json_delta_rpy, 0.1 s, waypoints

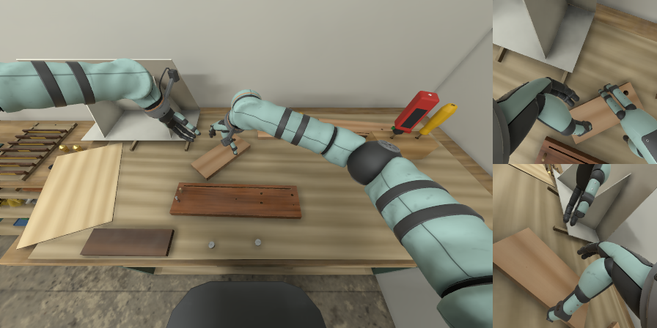R 575 77 66, 1 2 -100, 69 72 2, 81, tips 13 -18 99, 18 97 100, 3 98 101. L 565 162 118, -14 -75 -64, -42 -54 73, 41, tips 13 -13 104, 18 -67 105, 3 -67 105. Base. Head 0 42. Camera 166 1 479, 62 0 -79, 0 -100 0

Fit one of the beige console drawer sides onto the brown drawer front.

{"right": {"position": {"x": -0.7, "y": -0.6, "z": -17.2}, "thumb": {"thumb_x": -0.1, "thumb_y": -0.7, "thumb_z": 0.6}, "index": {"index_x": 0.1, "index_y": 0.2, "index_z": -0.1}, "middle": {"middle_x": 0.0, "middle_y": 0.6, "middle_z": -0.2}}, "left": {"position": {"x": 0.5, "y": 0.2, "z": -0.6}, "rotation": {"roll": 0.0, "pitch": -0.1, "yaw": -0.4}, "grip": 0.52, "thumb": {"thumb_x": 0.1, "thumb_y": 0.3, "thumb_z": 0.0}, "index": {"index_x": 0.0, "index_y": 0.6, "index_z": 0.2}, "middle": {"middle_x": 0.0, "middle_y": 0.1, "middle_z": 0.0}}, "base": {"forward": -0.2, "left": 0.5, "turn_left": 0.0}, "head": {"pan": 0.2, "tilt": 0.0}}
